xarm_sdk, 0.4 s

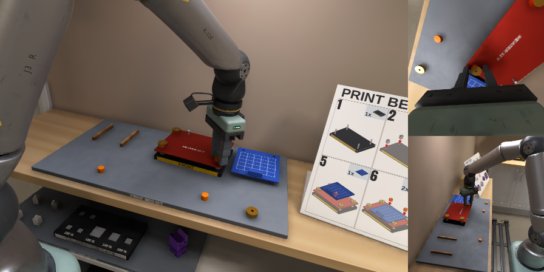R 422 -280 912, 0 0 -100, 79 62 0, 34. Camera -142 -354 1261, 87 18 -46, 25 -96 9
arm.set_servo_cartesian([421.7, -279.5, 912.1, -179.7, 0.0, 128.3])
arm.set_gripper_position(260)

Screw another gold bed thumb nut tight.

arm.set_servo_cartesian([422.1, -279.1, 912.0, -179.8, 0.0, 92.8])
arm.set_gripper_position(90)
